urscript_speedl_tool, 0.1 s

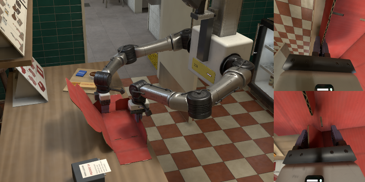R -158 982 1471, 0 100 0, 30 0 -95, 64. L 26 962 1341, 0 100 0, -96 0 -29, 3. Base. Camera 1022, 1 51 86, 100 -2 0

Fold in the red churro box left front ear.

speedl(in_tool([0.061, 0.000, 0.015, 0.00, 0.00, 0.00]), a=5) # right
rq_move(81) # right
speedl(in_tool([0.000, 0.000, 0.000, 0.00, 0.00, 0.00]), a=5) # left
rq_move(255) # left
set_base([0.000, 0.000, 0.00])
